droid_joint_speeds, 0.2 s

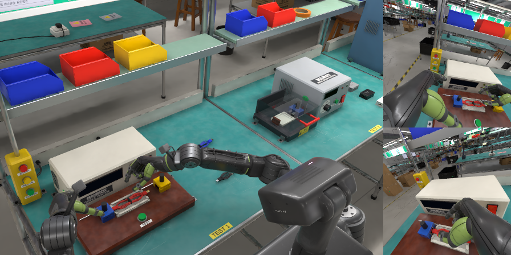R joints 74 19 -67 84 56 -49 81, 605 90 134, 1 75 -66, 100 0 0, 19, tips 15 23 125, 15 70 125, 7 44 73, -10 40 65, -22 39 58. L joints 46 48 -3 108 68 -85 62, 529 281 229, 23 -71 -66, -95 -32 1, 96, tips 15 12 123, 21 -106 124, 4 -106 125, -13 -107 122, -28 -104 102. Torso joints 297. Camera -169 512 1021, 61 -52 -60, -62 -78 5

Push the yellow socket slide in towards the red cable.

[-0.13, 0.59, 0.17, 0.40, 0.32, -0.01, -0.29, 0.81, 0.000, 0.000, 0.000, 0.000, 0.000, 0.000, -0.005, -0.001, 0.001, 0.000, -0.001, 0.005, 0.002, 0.000, 0.006, -0.01, 0.00, 0.01, 0.00, 0.00, 0.00, -0.01, 0.00, 0.000, 0.000, 0.000, 0.000, 0.000, 0.000, 0.000, 0.000, 0.000, 0.000, 0.000, 0.000, 0.000, 0.000, 0.000, 0.000]
